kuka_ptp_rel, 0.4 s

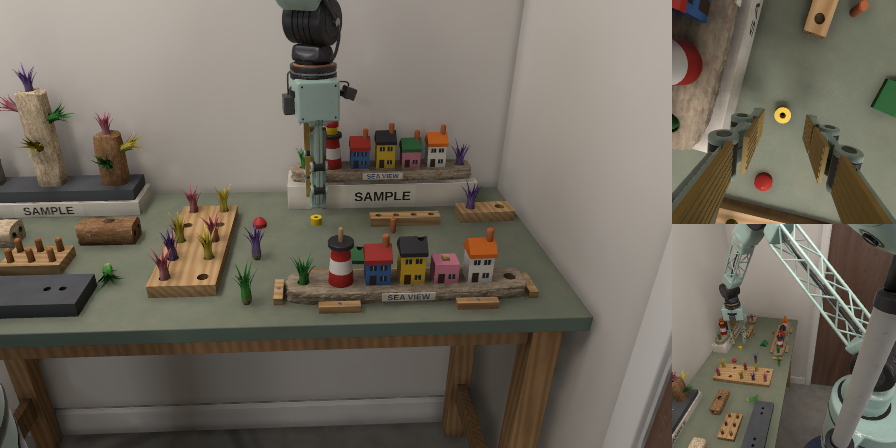R joints -11 47 99 -1 35 49, 813 152 78, -2 -1 -100, -61 -80 2, 50. Torso joints 144. Base. Camera 55 -567 544, 67 58 -46, 66 -76 -1

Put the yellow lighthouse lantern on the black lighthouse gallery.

PTP_REL {A1 -0.04, A2 1.90, A3 -0.06, A4 0.01, A5 -1.81, A6 0.03}
